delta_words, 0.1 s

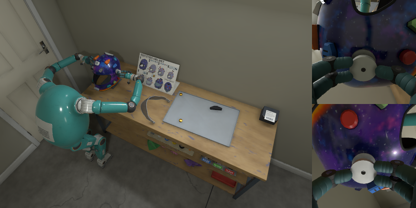R -404 1216 1348, -87 1 50, -46 -38 -80, 30, tips 0 -26 130, 12 21 131, -12 22 130. L -659 1216 1487, 88 3 -47, -2 100 1, 30, tips 0 24 129, 12 -23 131, -12 -23 131. Base. Camera 2211, -4 79 62, 100 5 0

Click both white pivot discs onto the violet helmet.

R left 3 away 1 close 15t500515493i500489495m500488495 L right 2 near 2 close 15t500486492i500512495m500510497 B500500500
